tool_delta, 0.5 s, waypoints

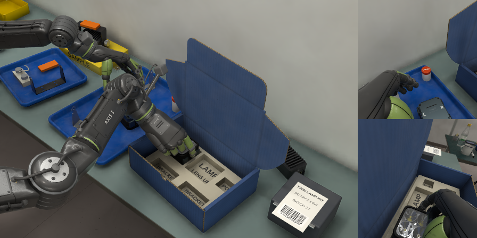R 13 863 832, 29 91 29, 68 1 -73, 40, tips 15 9 125, 15 84 125, 6 45 63, -10 43 56, -22 42 50. L -143 814 1002, 28 87 -40, -82 0 -58, 88, tips 15 5 125, 21 -97 126, 4 -99 125, -13 -99 121, -28 -99 105. Base. Camera 913, 0 68 73, 100 -1 0

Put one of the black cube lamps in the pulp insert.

R507501483500500500507t500496500i500504500m500500501r500500500l500500500 L503502550500500500487t500493500i500505499m500505500r500506500l500505502
